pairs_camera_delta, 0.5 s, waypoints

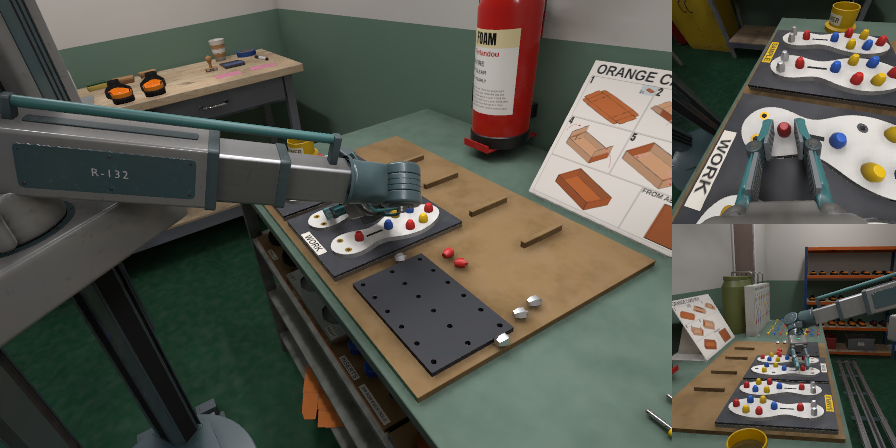R 1 -32 923, -49 15 86, 75 -44 50, 26. Base. Camera 525, -12 -83 -54

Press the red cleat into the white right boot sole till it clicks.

position x=-4 y=-19 z=-9 rotation rx=-15.7 ry=+8.9 rz=-10.2 grip=+1 | base forward=+0 left=+0 turn_left=+0.0
